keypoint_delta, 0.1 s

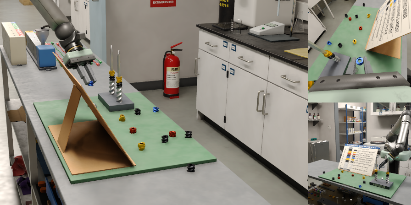R -232 524 1818, 47 73 -49, -72 0 -69, 21. Base. Camera 661, 0 32 95, 100 -1 0

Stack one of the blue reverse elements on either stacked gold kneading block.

R517454521491498492523499520 B500500500
